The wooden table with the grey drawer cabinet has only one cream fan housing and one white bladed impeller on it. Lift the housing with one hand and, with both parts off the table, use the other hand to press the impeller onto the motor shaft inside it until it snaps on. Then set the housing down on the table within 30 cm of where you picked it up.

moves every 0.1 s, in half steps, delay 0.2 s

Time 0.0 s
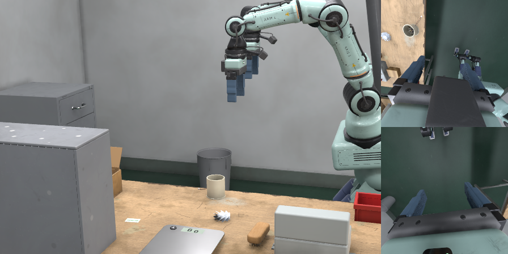C515 R550590792500600500467500405094e619533821 L529593703500600500533500595094e604526699

hold
R499506489496504499500 L497510492500502500500
R500514473491508498500 L490524478500504500500
R498526448484516494500 L480548456500508500500
R497536425475524491500 L469570435500512500500
R495544407470532489500 L463588419500514500500
R494550398465536488500 L458596412500516500500
R494552396464536489500 L456600408500518500500
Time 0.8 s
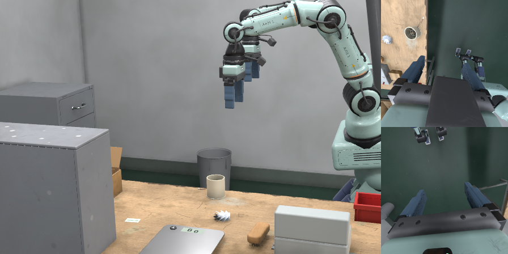C515 R550595781503599488456491410094e616535820 L525602695500600500538500593094e599529698

R494552393462536488500 L456602405499518501500
R492550394464536489500 L458602406499518501500
R492550394462536488500 L458602406499518501500
R492548394464536489500 L459602410500516500500
R491548396462536488500 L461598414500516500500
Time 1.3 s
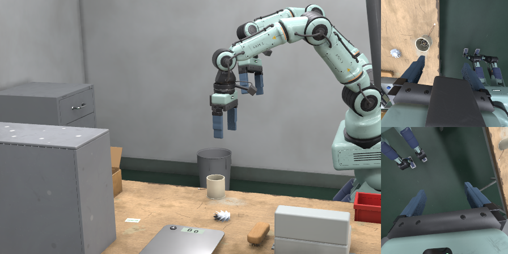C515 R549604762505594466436476426094e610539818 L517620678500600500548500588094e585541693

R491548396464536489500 L468586428500514500500
R490546400465534488500 L474566445499512501500
R492540415471530490500 L484544464
R493530435477524493500
R496518459484516497500
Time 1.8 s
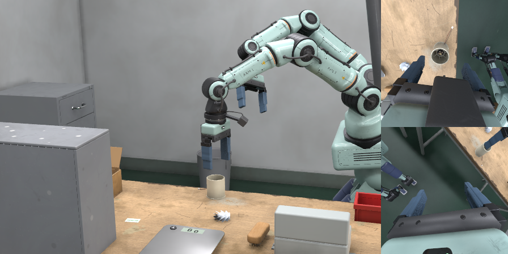C515 R547615740500581441418467454094e605545816 L510639662500600500557500582094e576555687

R499510477
hold
hold
hold
L500500500
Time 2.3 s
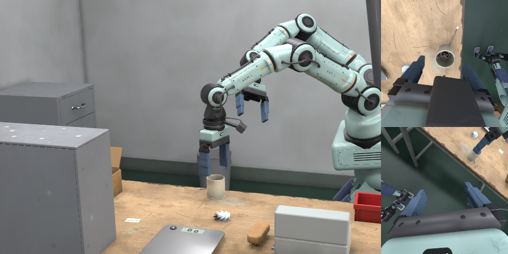C515 R546617734497577436414465462094e603546816 L510640661500600500557500582094e576556687

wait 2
L500514500
L500528503500500500478
L501544501
L501550501
L500546500
L501538501
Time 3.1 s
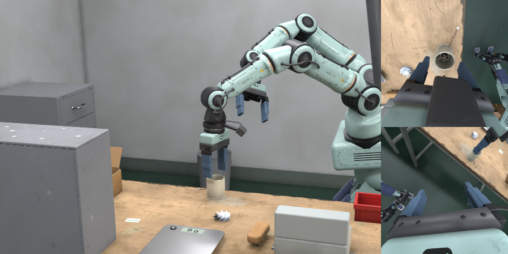C515 R546617734497577436414465462094e603546816 L510645662500600500557500582072e575558687

L500524500
hold
L500504500
hold
L500500500500500500477
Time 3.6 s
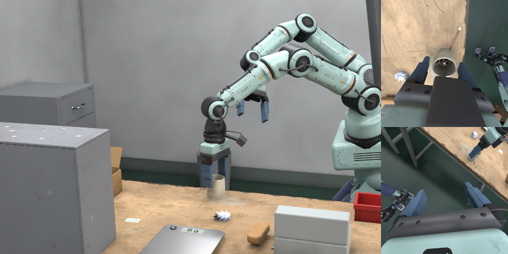C515 R546617734497577436414465462094e603546816 L510650662500600500557500582072e573560686

hold
hold
L500500500
hold
hold
R499504486494504498490 L504480498
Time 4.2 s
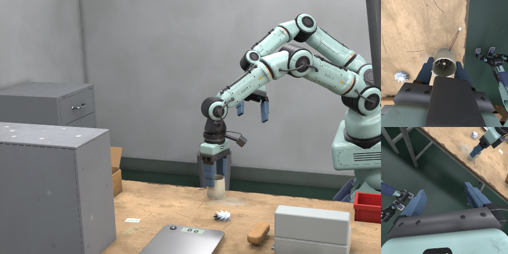C515 R546617734497577436414465462094e603546816 L510650662500600500557500582054e573560686

R498508469490510496500 L511460497
R495516445481518494500 L529434488
R493520427475526491500 L551422481
R491524414470530489500 L573428472
R489524410467534489500 L586444467501500499500
R489524407467534489500 L579464474
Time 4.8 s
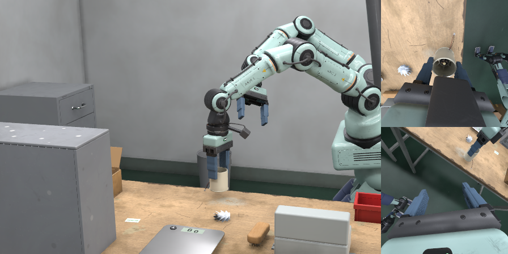C515 R545620724492568428409465477084e600551814 L516639659499600499557501582054e580551686

R489524407467534489500 L561478485
R486526407467534489500 L537488495
R488526409467534489500
R488526409465534491500
R488526409465534491500
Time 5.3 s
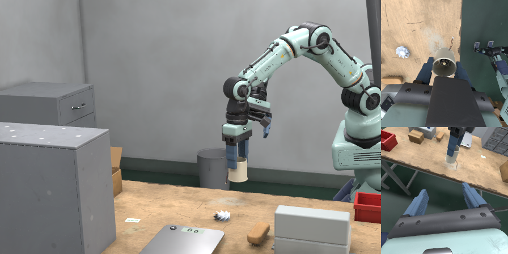C515 R543625705478552417405471506084e592563811 L528634656500600500557500582054e588542686

R488526409465534491500
R486524410465534488500e468632464 L500500500
R486524410465534488500
R485524412464534489500
R486524410465534491500
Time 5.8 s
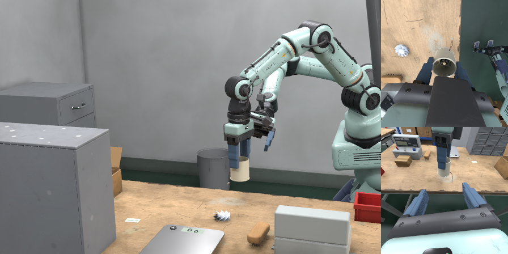C515 R540630688464536414407481532084e585587805 L528634656500600500557500582054e588542686

R484524413467534489500
R477520412473530492500
R467518411478522494500
R454512411
R448506411
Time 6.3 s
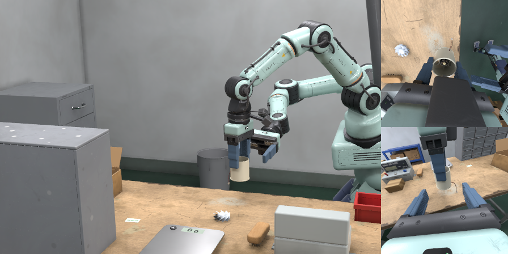C515 R536634669445519418417498555084e587612788 L528634656500600500557500582054e588542686

R452502425
R464498441
R480498466500500500500
hold
R497498495
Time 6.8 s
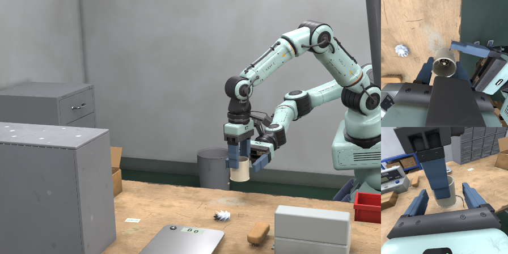C515 R527635655444517419418500557084e593613768 L528634656500600500557500582054e588542686

R499500499
hold
hold
hold
R500500500500500500460
R500500500500500500460
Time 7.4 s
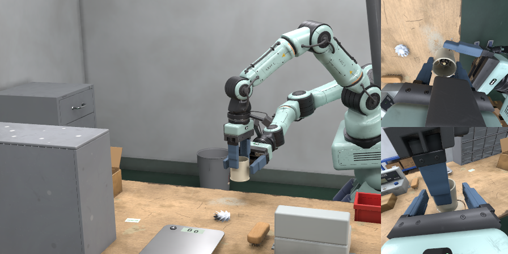C515 R527635654444517419418500557084e594613767 L528634656500600500557500582054e588542686

R500500500500500500460
R499500501500500500460
R499500501500500500490
R499500501500500500490
R499500501500500500490
hold
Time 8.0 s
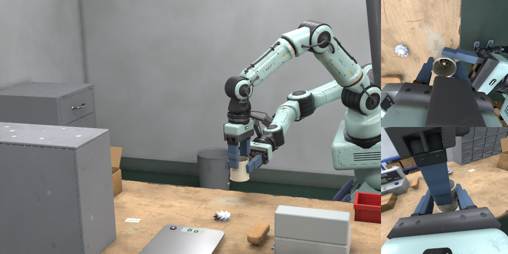C515 R527635654444517419418500557054e594613767 L528634656500600500557500582054e588542686

hold
hold
hold
L501500499500500500514
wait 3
L499490501
L499472501
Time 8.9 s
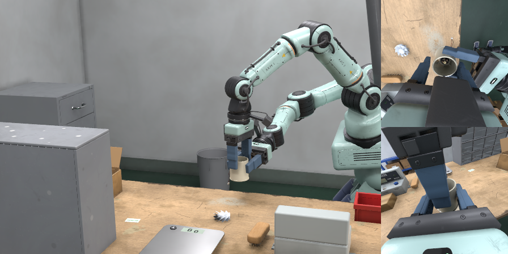C515 R527635654444517419418500557054e594613767 L528634656500600500557500582068e588542686

L494458489500498503500
L488454468502492507500
L477464439503484511500
L465478410505478515500
L456504393508472518500
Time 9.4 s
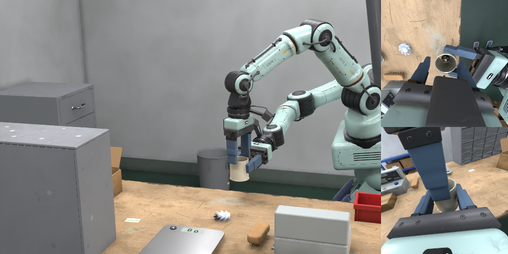C515 R527635654444517419418500557054e594613767 L527627652497600501554501584068e589542685

L454530389508468521500
L457556395510468522500
L461578406510468522500
L466590418508468521500
L469594427507470519500
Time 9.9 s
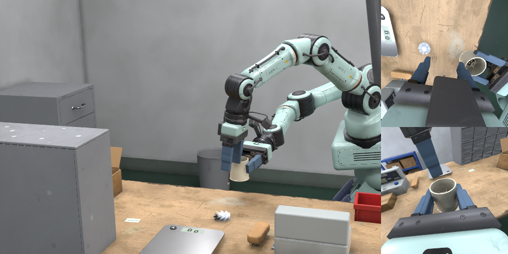C515 R527635654444517419418500557054e594613767 L518633631484599505536501593068e584557674

L472582438505474518500
L479564452504480514500
L485542468502488510500
hold
hold
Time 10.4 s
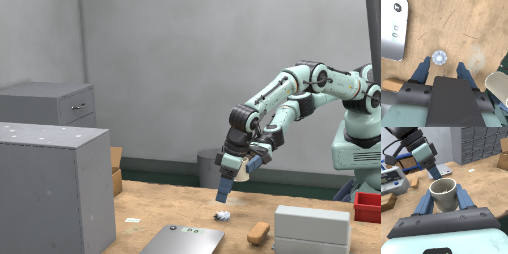C515 R527635654444517419418500557054e594613767 L513648619472596506520500598068e581573666

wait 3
L500500500
hold
hold
L497512500
L493524499500498500490
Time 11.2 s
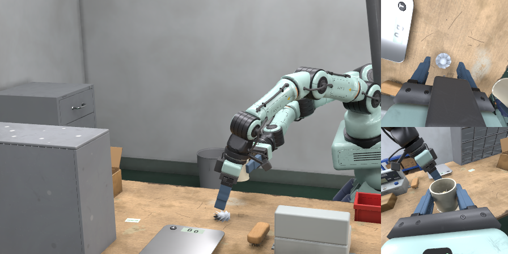C515 R527635654444517419418500557054e594613767 L512649619471596505519500598068e581574666

L492536500
L493540499
L496538499
L499532499
L499520499
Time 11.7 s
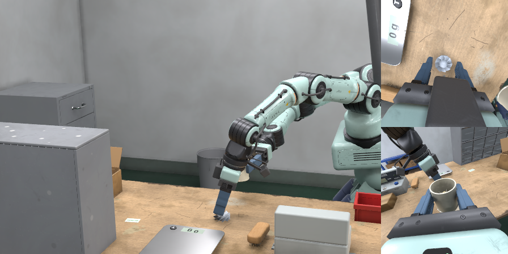C515 R527635654444517419418500557054e594613767 L511655619471596505518500598058e580579665

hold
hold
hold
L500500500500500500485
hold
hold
